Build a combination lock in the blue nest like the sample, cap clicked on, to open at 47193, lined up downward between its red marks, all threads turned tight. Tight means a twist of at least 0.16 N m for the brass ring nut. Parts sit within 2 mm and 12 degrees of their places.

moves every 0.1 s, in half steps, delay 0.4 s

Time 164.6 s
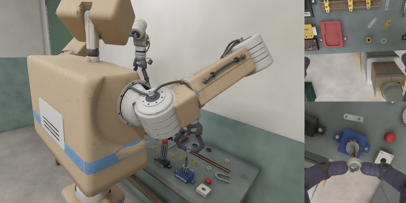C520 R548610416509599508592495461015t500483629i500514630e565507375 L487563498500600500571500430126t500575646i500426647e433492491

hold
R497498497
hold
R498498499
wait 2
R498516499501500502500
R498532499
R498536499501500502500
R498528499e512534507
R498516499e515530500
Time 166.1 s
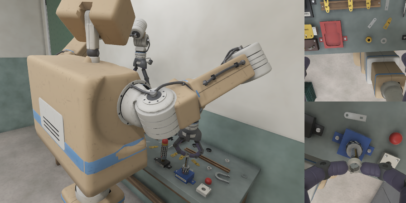C520 R547617416507599508592497461015t500483629i500514630e567513377 L487563498500600500571500430126t500575646i500426647e433492491

R500498500
R500498500497500503500
R500498500494500508500
R500498500490500511500
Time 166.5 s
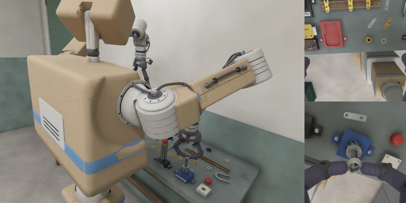C520 R547619416507599508592497461015t500483629i500514630e569516377 L487563498500600500571500430126t500575646i500426647e433492491

R500500500487500512500
R498502499487500512500
R498500499489500511500
hold
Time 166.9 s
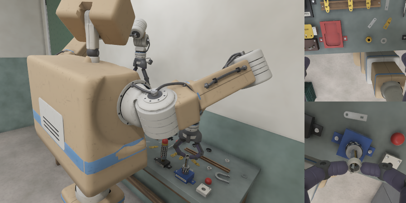C520 R548619416504600506592498461015t500483629i500514630e569516376 L487563498500600500571500430126t500575646i500426647e433492491

hold
hold
R497510497
R497524497
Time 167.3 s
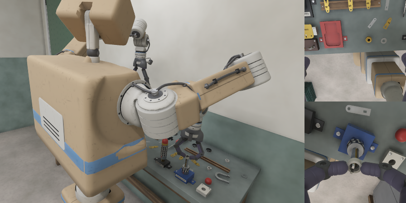C520 R547619416496600496592503461015t500483629i500514630e569518378 L487563498500600500571500430126t500575646i500426647e433492491

R498532499
R499534498
R499530498500500500500
R498520499
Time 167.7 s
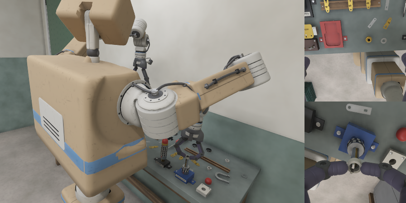C520 R547620416495600496592503461015t500483629i500514630e569519378 L487563498500600500571500430126t500575646i500426647e433492491

R498514499
R498508499
R498504499
hold
